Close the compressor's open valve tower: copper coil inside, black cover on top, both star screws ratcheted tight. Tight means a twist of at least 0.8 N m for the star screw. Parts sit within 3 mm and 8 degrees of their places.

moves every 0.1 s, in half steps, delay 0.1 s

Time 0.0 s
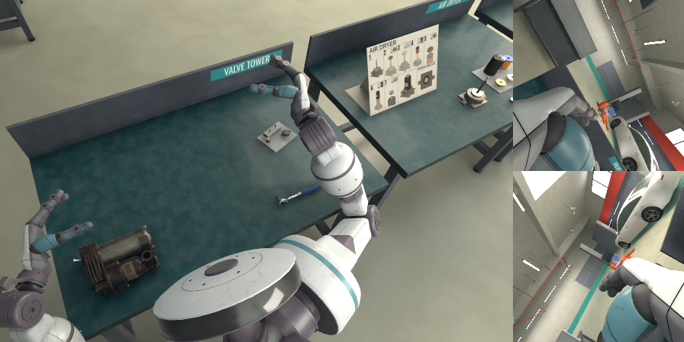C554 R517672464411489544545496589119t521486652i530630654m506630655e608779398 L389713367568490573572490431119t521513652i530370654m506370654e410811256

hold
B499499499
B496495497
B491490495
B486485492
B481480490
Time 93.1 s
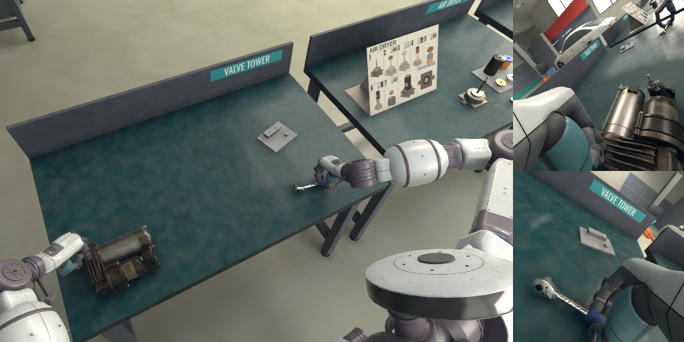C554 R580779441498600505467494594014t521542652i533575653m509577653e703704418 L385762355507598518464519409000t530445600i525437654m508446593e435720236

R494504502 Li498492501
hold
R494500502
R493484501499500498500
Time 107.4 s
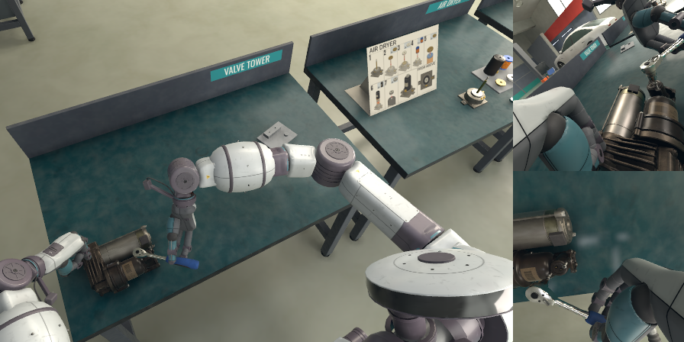C554 R452750350478536409522593531012t519541652i535571653m507577654e567712413 L385762355507598518464519409000t530445600i525437654m508446593e435720236

R471506433497580497500e519464513
R465508441497576497500e500454500
R454506447497574497500e478438482 Li499492501
R449506454496570495500e459428466
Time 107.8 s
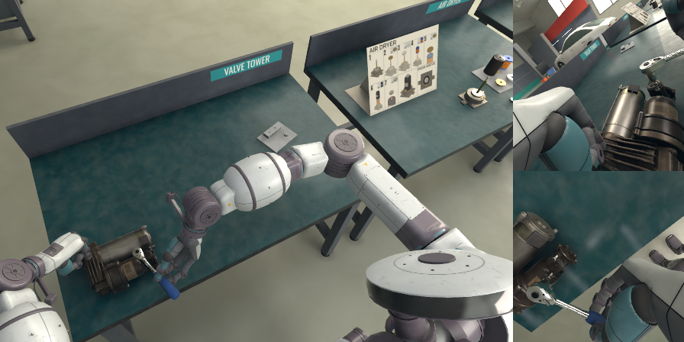C554 R445750337432535435535593514012t519541652i533572653m507576654e573706417 L385762355507598518464519409000t530445600i525437654m508446593e435720236

R446504462495568497500
R443508469497568497500e437448443
R438508475497568497500e429496439
R440508484496562498500e429538442
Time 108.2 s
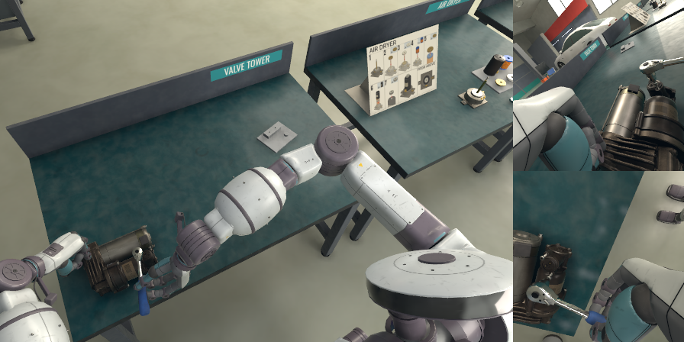C554 R433750330410535476537593495012t519541652i533572653m507576654e563692407 L385762355507598518464519409000t530445600i525437654m508446593e435720237

R447508492496554498500e441554450
R463506499497536500500e461540465
R483508501
Rt515543479m500478488
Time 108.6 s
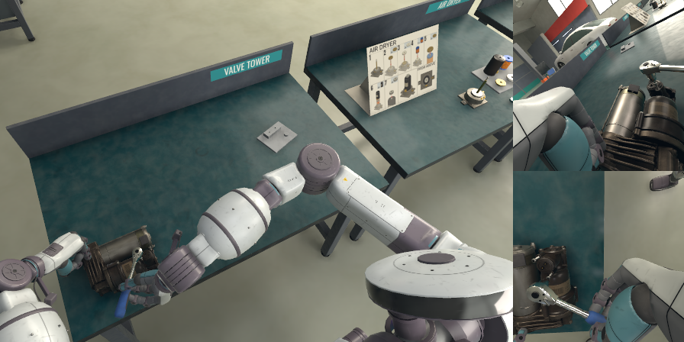C554 R424750329406535506533593483012t519541652i533572653m507576654e551699397 L385762355507598518464520409000t530445600i525437654m508446593e435720236

Li498493501
R495508504497498500500
R511508507496482498500
R532508510496460498500 Li498492501
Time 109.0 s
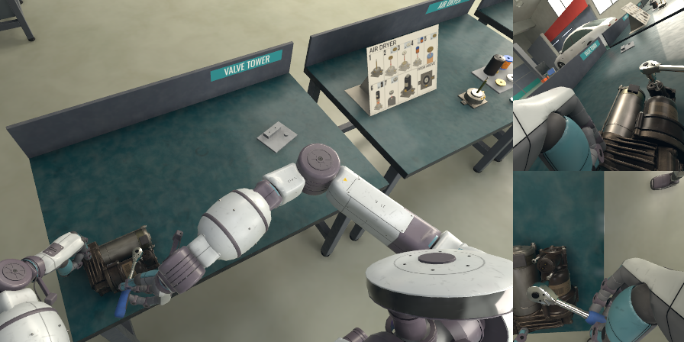C554 R425750329406534504533593484012t519541652i533572653m506576654e551700397 L385762355507598518464519409000t530445600i525437654m508446593e435720236

R546506519496444498500e566514565
R551506528496434498500e573522567
R552506535496430498500e569528559
R547510542496430498500e561540549
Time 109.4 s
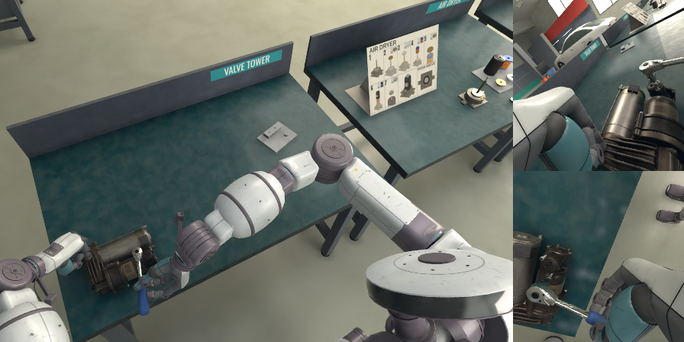C554 R436750331413535466538593499012t519541652i533572653m506576654e562702408 L385762355507598518464519409000t530445600i525437654m508446593e435720236

R542508548497430500500e548548536
R536508553496430498500
R529508561497426497500
R523508569497422497500
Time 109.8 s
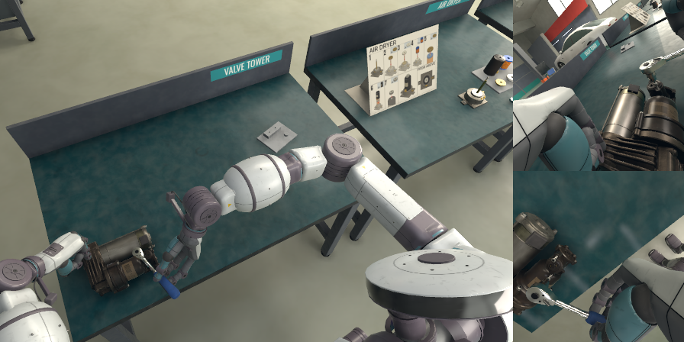C554 R447750339441535427533593518012t519541652i533572653m506576654e573711417 L385762355507598518464519409000t530445600i525438654m508446593e435720236

R514510574497420497500
R504510577497420497500
R492508576499420496500
R485508567500428497500e408466425
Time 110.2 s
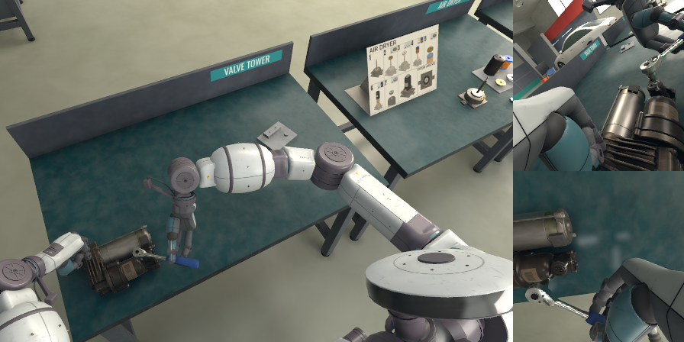C554 R452750354492535407517593533012t518541652i533572653m506576654e567716412 L385762355507598518464519409000t530445600i525438654m508446593e435720236

R482508554500440497500e411462420
R492506525500476497500e465480467
R503508485502520496500 Li498492501
R510508458502554496500
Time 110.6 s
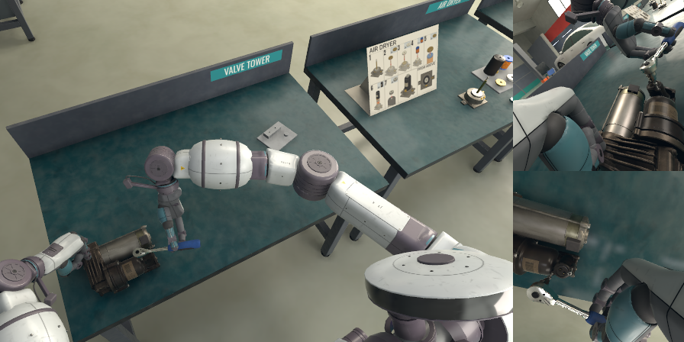C554 R452750361519535408507593537012t519541652i533572653m506576654e553711400 L385762355507598518464520409000t530445600i525437655m508446593e435720236

R509506441499572496500 L497540505
R500506430499580496500
R489506426499582496500
R476504429496582495500e532470523 Li498491502
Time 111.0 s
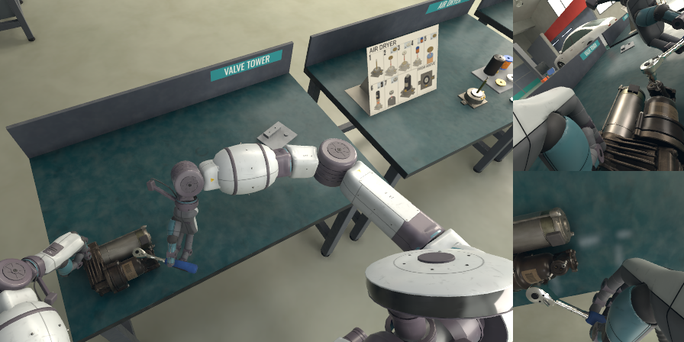C554 R451750348471535411524593529012t519541652i533572653m506576654e569714414 L385762356507598518464519409000t530445600i525438654m508446593e435720236

R468504436496578495500t516543479
R462506444496574495500
R454506450496572495500
R449506457496570495500 L495542504
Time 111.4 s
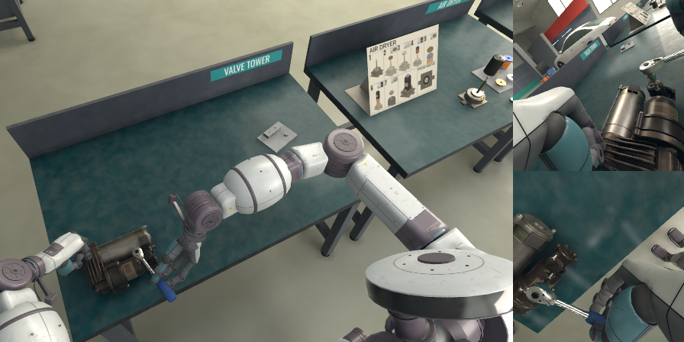C554 R443750336428534440535593511012t519541652i533572653m506576654e573705416 L385762355507598518464519409000t530445600i525437654m508446593e435720236

R444508463497568497500
R439508470497568497500e431476441
R440508477496564495500e429528442
R442508486495560497500e432548442
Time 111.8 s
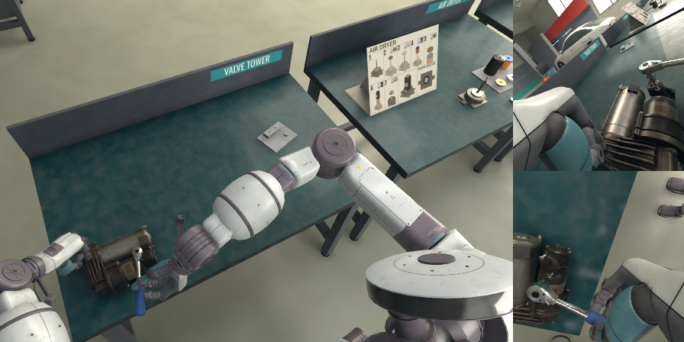C554 R431750330408534481536593493012t519541652i533572653m506576654e561693406 L385762355507598518464519409000t530445600i525437654m508446593e435720237

R462506495496536498500e460532463
R503508503497494500500
R534506513496460498500
R550508523496440498500 L497542505
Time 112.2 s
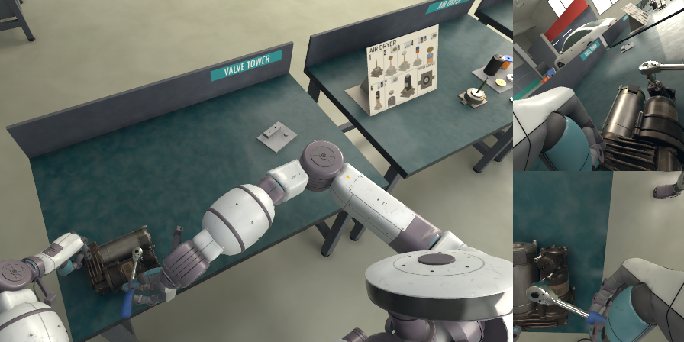C554 R428750329407535493536593489012t519541652i533572653m506576654e554700400 L385762355507598518464520409000t530445600i525437655m508446593e435720237

R551508531496432498500
R549508538496430498500e570538557
R544506544496430498500e555538542
R539508551496430498500e543548530
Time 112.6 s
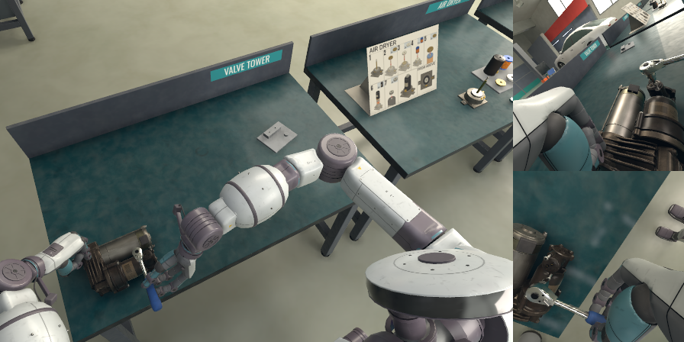C554 R441750334421535450537593507012t519541652i533572653m506576654e567707413 L385762355507598518464519409000t530445600i525437654m508446593e435720236

R534510557496428498500
R528508565497424497500
R519508570497422497500
R508508573497422497500
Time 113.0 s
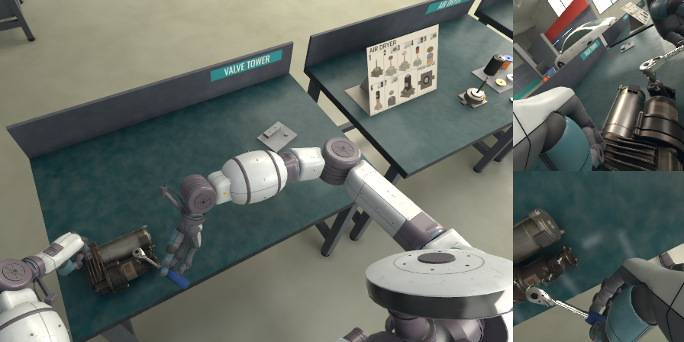C554 R450750344459535416528593525012t519541652i533572653m506576654e573716417 L385762355507598518464519409000t530445600i525437654m508446593e435720236

R500508572499424496500
R490510570499426496500e417466436
R483508561499434496500e414444426
R482506548502450496500e423452428
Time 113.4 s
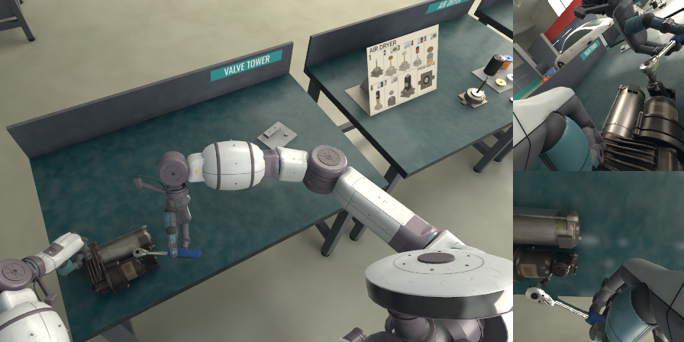C554 R452750358509534407511593535012t519541652i533571653m506576654e561715408 L385762355507598518464519409000t530445600i525437654m508446593e435720236

R493504514502490496500e483478483
R505508475502532496500e543504543
R510510453500560497500e577526572
R506506441499570496500e580522566 L497540505
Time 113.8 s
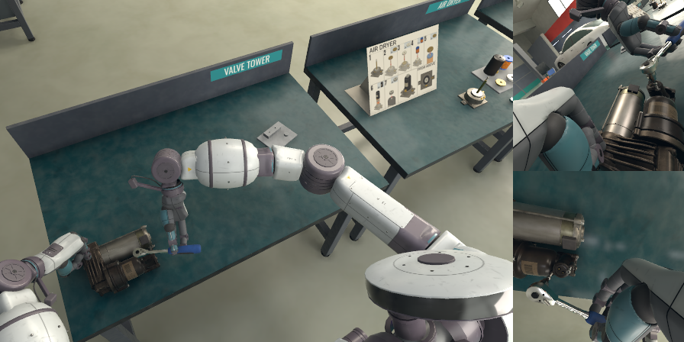C554 R452750358507535407511593536012t519541652i533571653m506576654e558709404 L385762355507598518464520409000t530445600i525437655m508446593e435720236

R497506433499576496500e566504552 Li498492501
R487504430498578494500e550484536
R475506432498580494500 L495542504
R468504439496578495500
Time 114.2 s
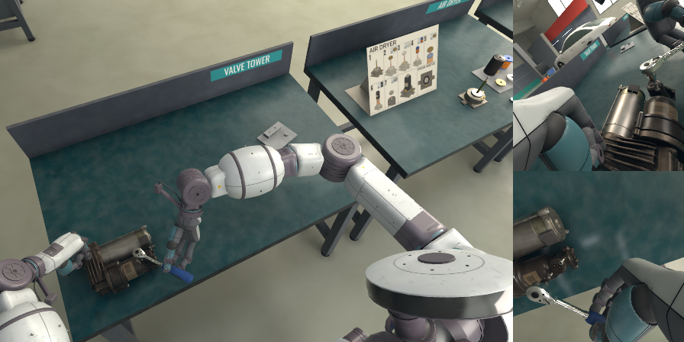C554 R450750344457535417528593524012t519541652i533572653m506576654e572711416 L385762355507598518464519409000t530445600i525437654m508446593e435720236

R460508445497572497500
R455506454496568495500
R449506459496568495500
R445508465496568495500
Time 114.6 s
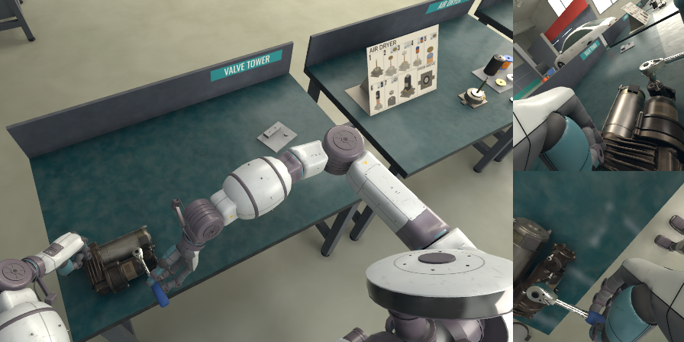C554 R440750334421534449536593506012t519541652i533572653m505576654e571700415 L385762355507598518464519409000t530445600i525437654m508446593e435720236

R439510470499568496500e430464436
R440508477497564497500e427516439
R440508487496560498500e436546447
R462506495496536498500e459566469
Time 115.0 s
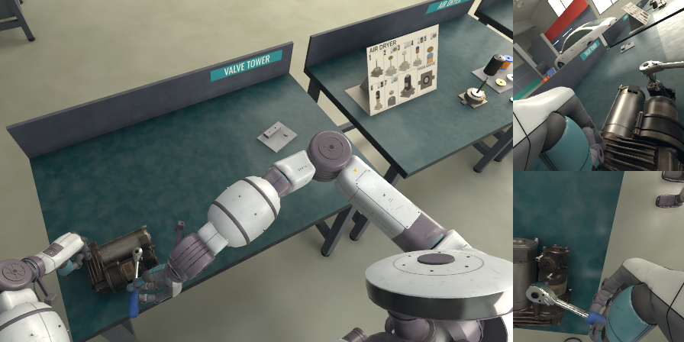C554 R428750329406534491535593489012t519541652i533572653m505576654e557692402 L385762355507598518464519409000t530445600i525437654m508446593e435720237

R501508504496494498500e508564516
R535508515496458498500e549552553
R552506525496438498500e571544568
R553508534496430498500e574536566 L495540504
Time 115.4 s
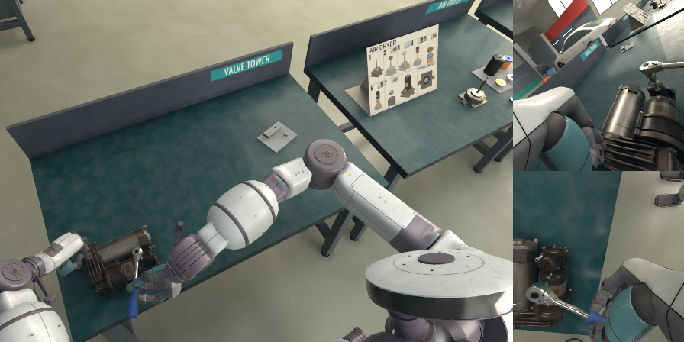C554 R431750330408535482537593492012t519541652i533572653m506576654e557702403 L385762355507598518464519409000t530445600i525437654m508446593e435720236

R550508542496428498500e570536557
R545506549496428498500m502477488e560548544
R540508555496426498500e541554528 L495542504
R534508563496424498500 Li499492501
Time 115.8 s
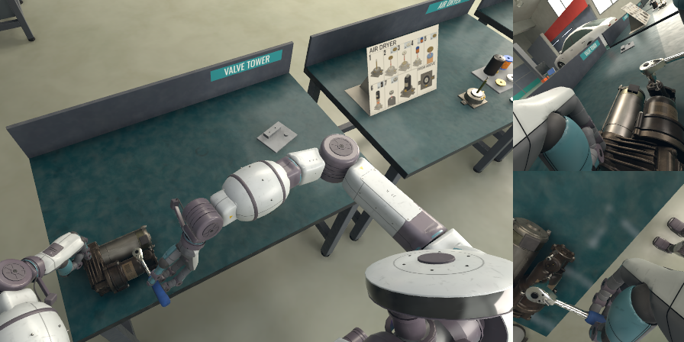C554 R444750335429535439536592512012t520541652i533572653m509576653e570710415 L385762355507598518464519409000t530445600i525437654m508446593e435720236

R526508572499422498500t514544478m497481491
R515510578499420498500m495483492
R504510577499422498500
R492510576499424498500m496481491
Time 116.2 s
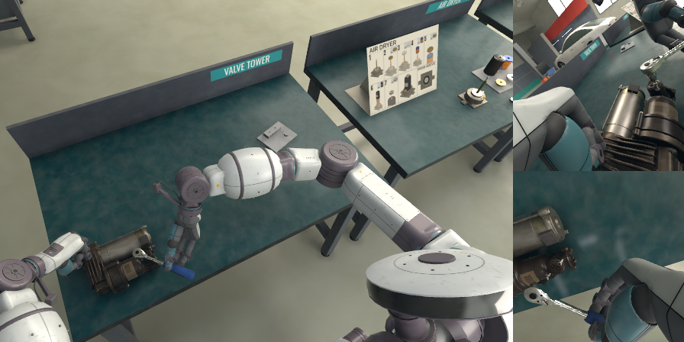C554 R452750348474535410524592529012t520541652i533572653m510576654e571717415 L385762355507598518464519409000t530445600i525437654m508446593e435720236

R485510570499428498500m498479490e416464435
R480508561499436498500e411440426
R478504546500450497500e424442426
R483504527500472497500e454466450
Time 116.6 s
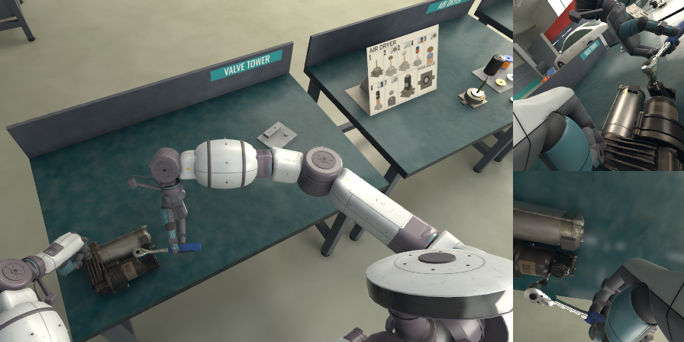C554 R452750362520535408508593537012t520541652i533572653m511576654e556711403 L385762355507598518464519409000t530445600i525437654m508446593e435720236

hold
hold
Li498493501
R495508497502506499500
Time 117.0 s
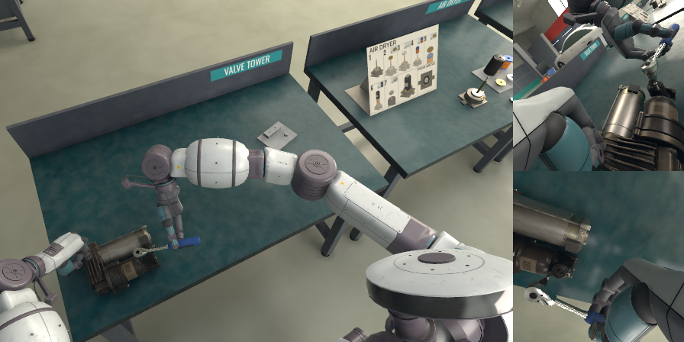C554 R452750363527535410505593537012t521541652i533572653m511576654e550707397 L385762355507598518464519409000t530445600i525437654m508446593e435720236

R502508480502526499500
R505506462500548497500
R505508447499566498500
R500506433499576498500 Li498492501
